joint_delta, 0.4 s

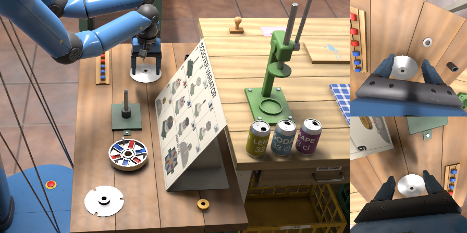R joints -37 25 70 1 -95 -50, 485 95 84, -1 1 -100, -100 5 1, 74. L joints 5 9 91 1 -100 -89, 495 252 71, 0 -1 -100, 99 10 0, 74. Torso joints 806. Base. Camera 357 -1368 1169, 12 74 -66, 99 -12 6

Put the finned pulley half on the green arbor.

R484520429500559520500 L490497487501513419500
